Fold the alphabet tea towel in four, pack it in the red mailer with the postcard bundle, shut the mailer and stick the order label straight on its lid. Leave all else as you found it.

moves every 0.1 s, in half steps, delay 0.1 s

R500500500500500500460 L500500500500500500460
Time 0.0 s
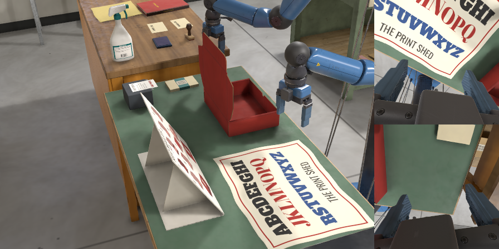C533 R511732752500600500438500578094e578678709 L569716582500600500437500578094e644681592

R502500489500500500460 L503502499499502502460
R504502472499502502460 L506506499499504502460
R511506443498504503500 L513512499499506504500
R517512413495504504460 L517520497499508509460
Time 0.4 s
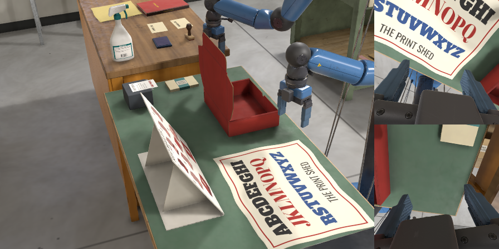C533 R511732748499600500439500579083e579679707 L569717582499600499439500579081e645682592

R518514392494506506464 L521526497497512512466
R521514377493506507500 L524528497495514511500
R523516371493506507500 L524528497495514511500
R521518370493508507500 L523528498496514514500
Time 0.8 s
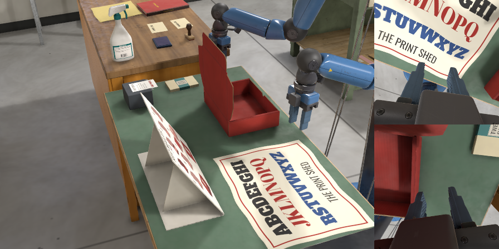C533 R516735723494600496442500581040e590686696 L574723581491600497447497585040e654686594

R521518370493508507500 L523530498496514514500
R520516372493508507500 L524530499497512512500
R520516372493508507500 L524528499497512512500
R518516371494508508500 L524526499497512512500
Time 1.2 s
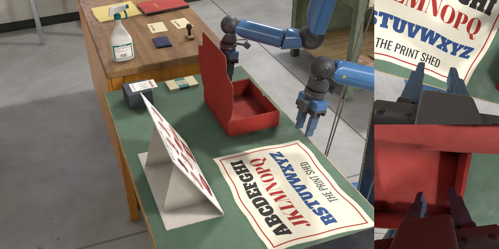C533 R520739695488599492447501585040e604690686 L579729581481598496456495590040e666689595

R518516371495510511500 L524526499497510512500
R518514371495512511500 L523526501497508512500
R518514371494512508500 L523526501497508512500
R518514371494510508500 L523526501498510513500
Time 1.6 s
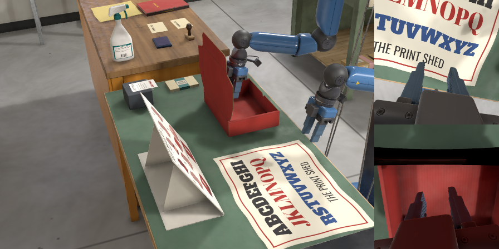C533 R525742666481598490454500589040e615692682 L584735581471596495463494593040e678691597

R518514371493510510500 L523526501498510513500
R517514370495512511500 L523526501497508512500
R517514370497512512500 L523526501497508512500
R517512370497512512500 L522524503497508512500
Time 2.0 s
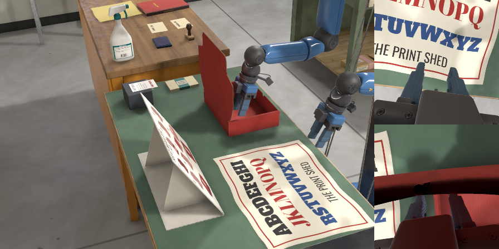C533 R530746638473596490462499593040e617692681 L589741581462592495471493595040e689692599

R515510368497514512500 L522522503498506513500
R515510368497514512500 L524522504498504513500
R515510368497514512500 L524524504497504512500
R515510371498514513500 L524524504497504512500
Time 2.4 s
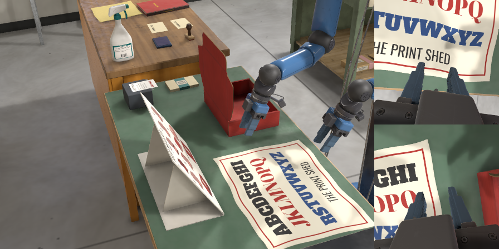C533 R534748609463592492472497596040e611691675 L594746582453588495476492597040e699691601

R514508377498514513500 L522522503500504512500
R516508388498512511500 L519518503500504512500
R513506411497510508500 L516514501499504509500
R508504441498506506500 L512510500498502506500
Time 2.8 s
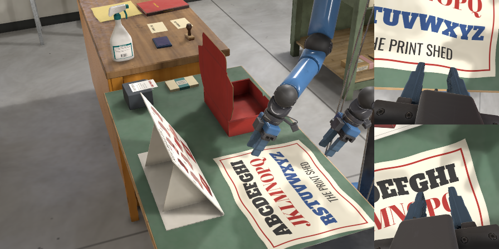C533 R537750584454589495482496598040e604687657 L599751582445583496480491597040e707689603

R504502469 L506506502
R502500489500502500500
hold
hold
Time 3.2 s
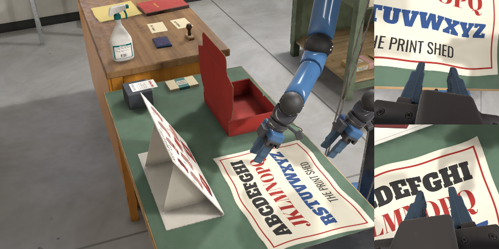C533 R538751577452588497485496599040e602684650 L600752582443582496480491598040e710688604

hold
hold
B501500501
B505499505
B513497511
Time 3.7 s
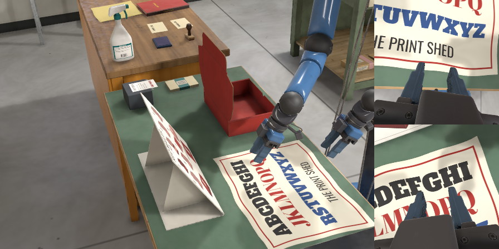C533 R538751577452588496485496599040e602684649 L600752582443582496480491598040e709688604

B522496518
B528495523
B531494525
B531494525
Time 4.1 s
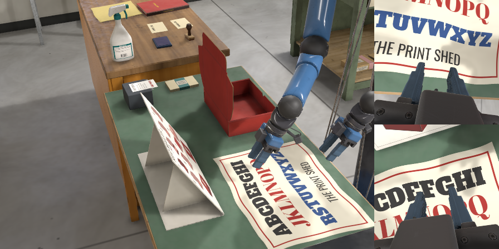C533 R535750567452588494480496598040e595684642 L597752575444582493475492597040e704688602

B528495523
R503496502 B522496519
B514497512
B505499505
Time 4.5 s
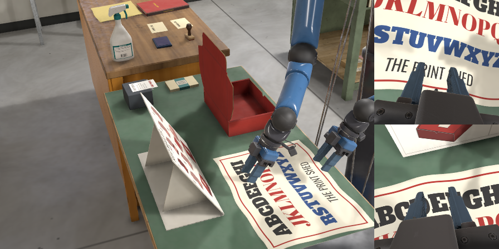C533 R529751551453588491474496596040e584684631 L590752564445583489468491595040e697688599

hold
hold
hold
hold
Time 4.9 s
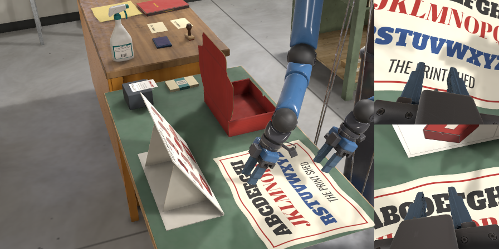C533 R530751550453588490473496596040e583684630 L591752563445582488468491594040e696688598

hold
R491520489497498505500 L501516506498502492500 B500500500
R483536482493496510500 L507532514497502483500
R480548480491494511500 L511544519494502480500
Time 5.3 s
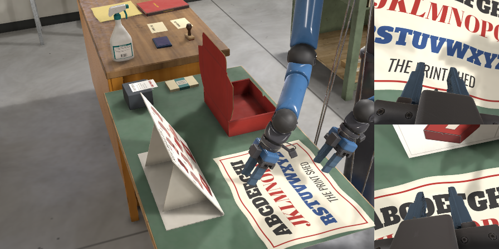C533 R528754549451586489472497596040e583683628 L591755564448585488468494595040e695689597

R480554480491496511500 L511552519494504480500
R489552488494498508500 L507550512
R496540495 L501540503501500496500
R500528500 L500528500
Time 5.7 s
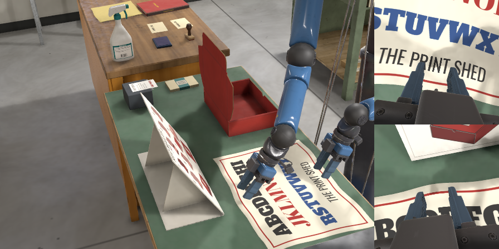C533 R525764545446582483470499595040e581680623 L593764567457589486469500595040e692690594

R502518501498500499460 L500518500500500500460
R500510500 L502510501
R500506500 L502506501
hold
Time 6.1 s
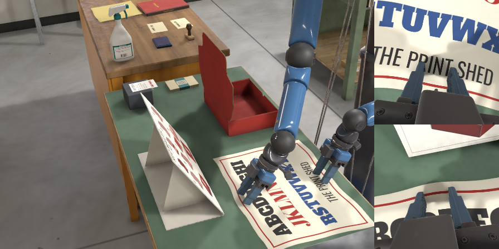C533 R525768545445582482470500595040e580678620 L592768567458590486469500595040e690690594

hold
hold
hold
hold
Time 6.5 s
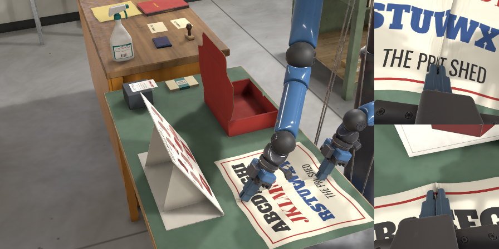C533 R525768545445582482470500595002e580678619 L593769567458589486469500595002e690690594

hold
hold
R500494500 L499494497
R501480496 L498478492
R504454479 L499452476499500502500
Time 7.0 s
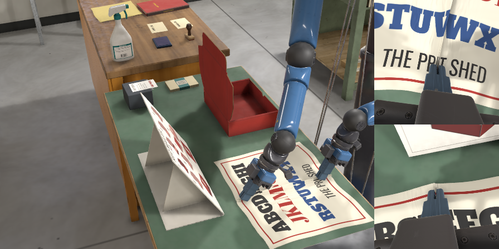C533 R525768545446582482470500595002e580679620 L593768567458590486469500595002e691690594

R513432463501500503500 L505432460498500506500
R520416441499500504500 L515418441496500509500
R524408427499500504500 L522410426495500511500
R526406417499500504500 L526408417495500511500
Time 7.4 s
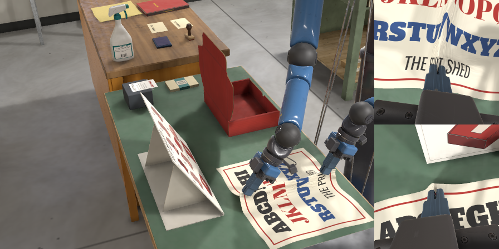C533 R527754537444581482469500595002e582678619 L594754558454588486469500595002e693689598

R526408414 L526408414497500512500
R526408414498500503500 L524406413496498514500
R526406414 L524406413494498513500
R526406414499500504500 L526406414495500511500
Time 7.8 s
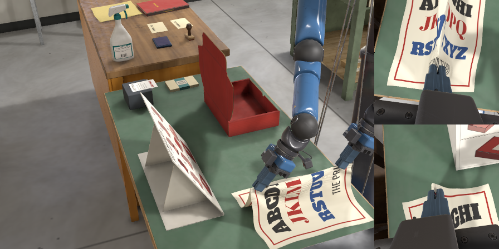C533 R533734518442579481469500595002e583669606 L600734540446582483469499595002e689689605

R526408417499500504500 L526408417495500511500
R525418430498498503500 L523418429495498511500
R515434452496498502500 L516434451494498508500
R504466491494496501500 L502464489494498506500
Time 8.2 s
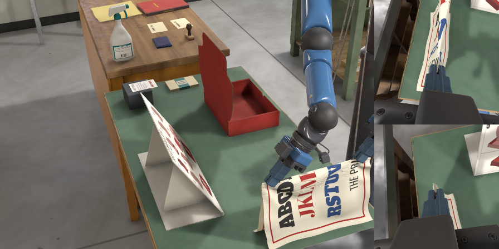C533 R539714500440578480469500595002e585652590 L606714522439577480469500595002e680691601

R490498529494494498500 L490498529493496500500
R479534565492494497500 L480534563493494493500
R474558583492494494500 L474560583494492487500
R472574587493494493500 L474574586494494484500
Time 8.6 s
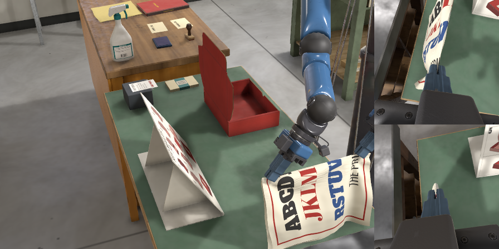C533 R538713504442577475466505594002e585662598 L604713526440576475466505594002e684690604

R473580581494494494500 L475578582495496482500
R475582577494494494500 L475580577498496482500
R475580577494494494500 L477580576498494482500
R475580577494494494500 L475580577498494482500
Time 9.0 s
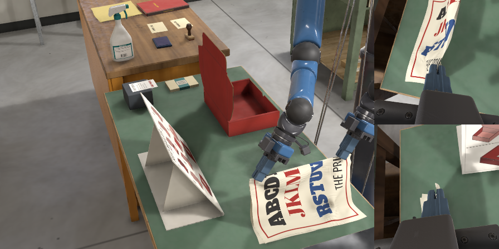C533 R532730523447579468462511592002e583678619 L598730544452582469463513592002e695688602

R476578580493494493500 L475578582498496482500
R475578582493494493500 L475578582498496482500
R476578580493494493500 L476578580498494482500
R477574576493494493500 L478574577498494484500
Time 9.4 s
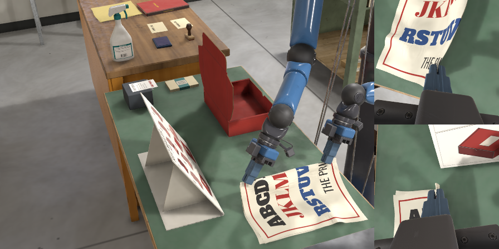C533 R526747540453580462458518589002e584686635 L593748562465587465462521590002e692690592

R478570569494494494538 L480568571498496484538
R484554554495496497500 L485554555500496486500
R489538538497498498500 L489538538499498490500
R495520523 L493520522
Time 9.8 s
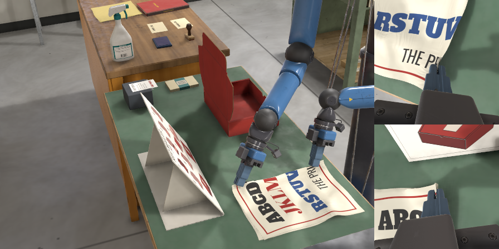C533 R521763556458580456456524586002e585689646 L588763578478590462461528588002e677692589

R499508509 L497506508501500498500
hold
hold
hold
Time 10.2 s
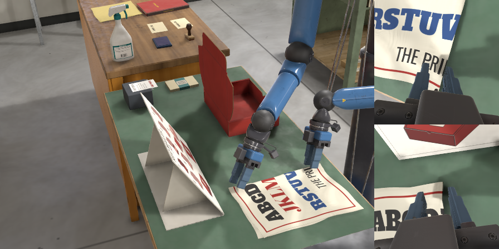C533 R521765558459580456455525586040e585689647 L587765579479590462461528588033e675692589

hold
hold
hold
R499486504502500501500 L499488504502500501500
R500474507504502501500 L498474506506502502500
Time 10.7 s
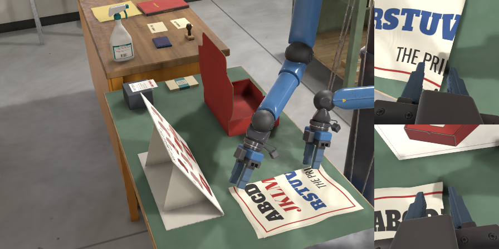C533 R521765558459580456455524586040e585689647 L587765579479590462461528588040e676692589

R500460512509502501500 L496460507509506501500
R503450514511498502508 L492452502510512499524
R514458512514486504500 L489458483509524497500
R525474509517474504500 L485472464507536493500
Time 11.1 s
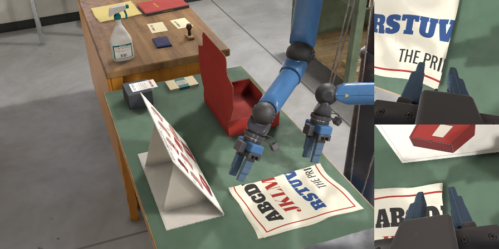C533 R521756560458582461455519587040e586690650 L586757580477592469466522591040e678692589

R536490504517460499500 L483490443505546489500
R545504501518450498500 L479504426503556485500
R549512501519446500500 L480512417501560484500
R551514503517444499500 L480512417498560484500
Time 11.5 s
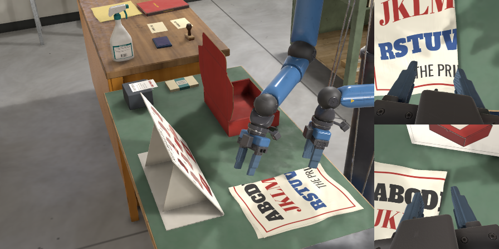C533 R528754562468586461432508573048e588690652 L582754569476595481500519598064e675692590

R551512503518444498500 L481512416498560484500
R551510503518444498500 L483512417499560483500
R551512503517444499500 L483512417499562483500
R550514504517444499500 L483512417501562484500
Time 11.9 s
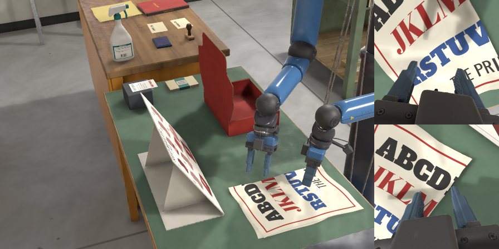C533 R540756562485592463408500538048e588691652 L578757550482598492546516588064e662691585

R551512507520444499500 L481510416501560484500
R549512506520446499500 L483510417499560483500
R544510505517450499500 L486510424500556486500
R540508505513454499500 L487508432499548487500
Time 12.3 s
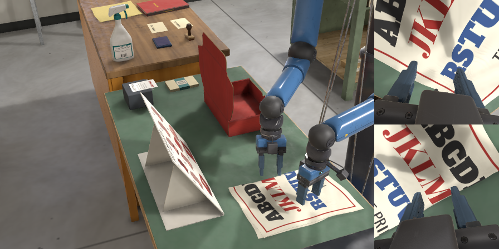C533 R551759564499596474400498497048e588690649 L575760531493600499582507558064e646686573

R530506505511466498500 L491504448499536490500
R518504505508478498500 L495502468499524494500
R508500503 L497502486499512497500
R503500502500498500500
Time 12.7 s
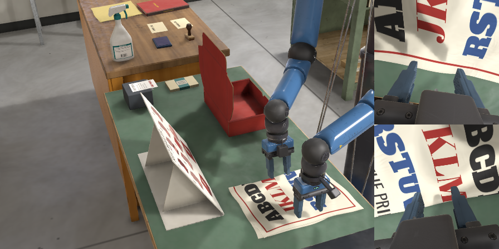C533 R557761565506598483405500470048e587689646 L573762520500600501595500532064e635679563

L500498500
hold
R500500500 L502500501
R498508499500498500500 L502510504500496500500
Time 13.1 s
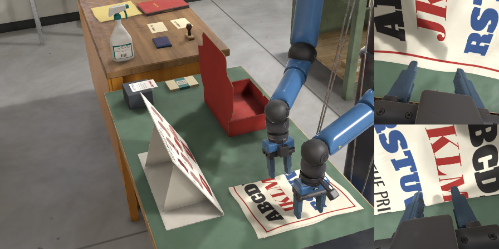C533 R558761565506598483405500469048e587689646 L572762519500600500595499531064e635678562

R497518501500496500500 L503518507
R496528502500496500500 L502528508500496500500
R498534503500496500500 L502534508500496500500
R499528502 L502528504
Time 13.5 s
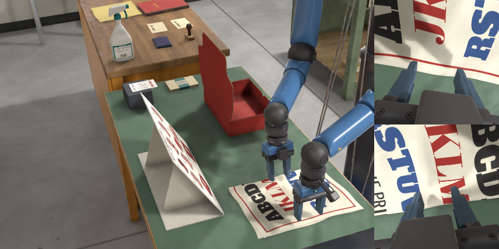C533 R557765565506598483406500467048e587689645 L573766520500600500594499533064e634678562

R500520500500500500460 L500518500499500502460
R500510500500500500490 L500512500499500502460
R502506501500500500490 L502508501500500500490
R500506500500500500490 L503508502501500498490
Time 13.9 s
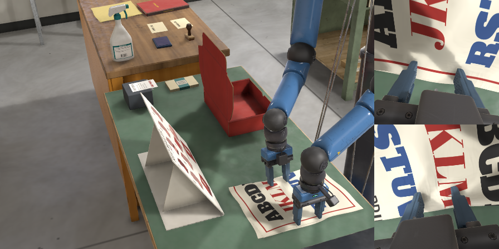C533 R557769565507598483406500466048e586689644 L573770521500600500594500534062e632677561

L502508501501500498490
R500506500500500500490 L500508500500500500490
R500506500500500500490 L502508501500500500490
R500506500501500498490 L503508502501500498490
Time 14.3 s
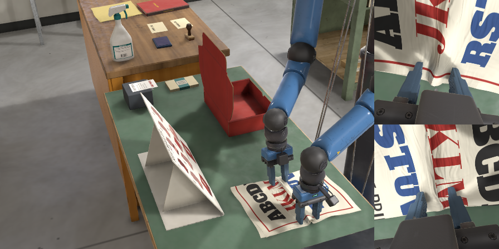C533 R557769565506598483406500466038e586689644 L573770521500600500594500534053e632677561

L502508501503500499490
L502508501502500501490
R500506500502500501490 L502508501500500500490
R499506502502500501490 L503508502501500498490
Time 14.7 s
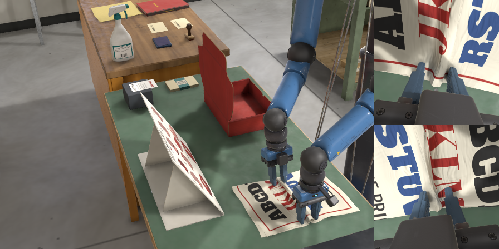C533 R557769565506598483406500466028e586689644 L573770521500600500594500534043e632677561

R499506502500500500490 L504508501501500498490
R500506500501500498490 L503508499500500500490
R502506501501500498491 L502508501500500500490
R502506501500500500495 L503508502501500498490
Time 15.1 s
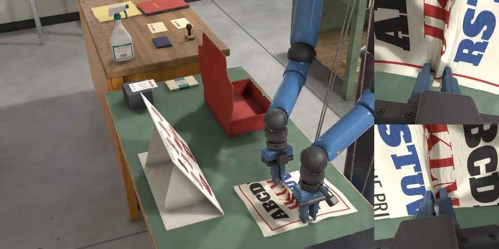C533 R557769565506598483406500466009e586689644 L573770521500600499594500534027e632677561

R501506503500500500495 L504508501503500499493
R501506503501500498495 L504508501503500499495
L504508501501500498495
L504508501501500498495
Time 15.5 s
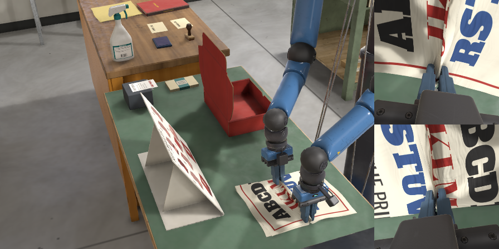C533 R557769565506598483406500466004e586689644 L573770521500600500594500534010e632677561

L502508501500500500494
hold
R499506502500500500490
hold
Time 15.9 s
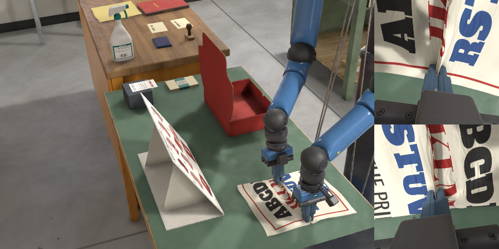C533 R557769565506598483406500466004e586689644 L573770521500600500594500534005e632677561

hold
R500492500502500501500 L503496502
R501476498499500504500 L503480502501500503500
R501452498496500509500 L499452502496500509500
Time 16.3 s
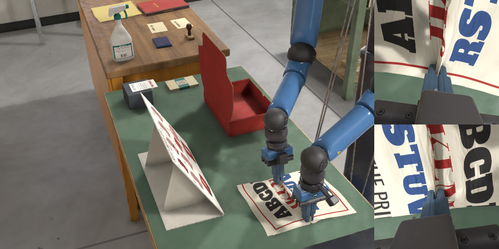C533 R557769565506598483406500466003e586689644 L573769521500600500594500534005e633677562

R501432498497500512500 L499432502494498513500
R503436499497500512500 L502436504496500514500
R502454501496500509500 L502452501498500511500
R500476500498502506500 L500474500498500506500
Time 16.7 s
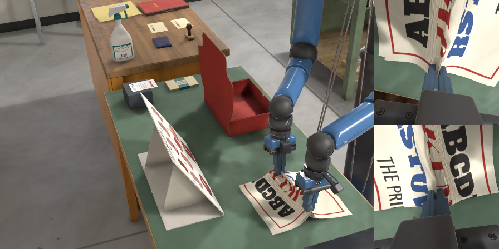C533 R557755564497598480407490466003e590690650 L573756521490599497594510534005e643684569

L498492499499500502500
R498502499500500500500
hold
hold
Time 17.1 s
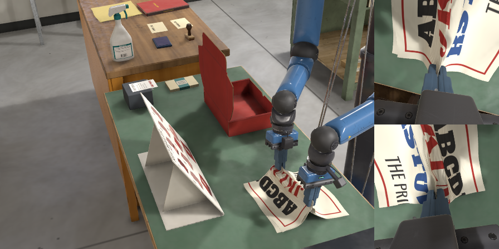C533 R557753564496598479406489467003e590690650 L573754521489599496593512534005e644684569

hold
R501480503497498508500 L501480503497500508500
R499458504495498516500 L499458504495498516500
R497428508490498527500 L502430508491496525500
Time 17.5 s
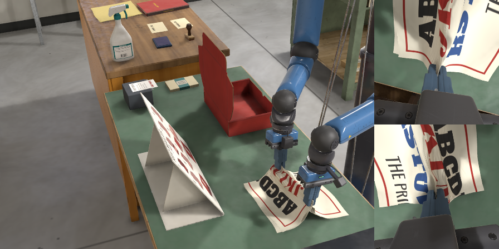C533 R557752564494597478407486466003e591691651 L573752521487599495593514534005e645685570

R496400509487496534500 L504402512487494534500
R496380514486492539500 L505380518484492539500
R493370514484490539500 L506370520484492539500
R491376513485490533500 L506376520485492533500
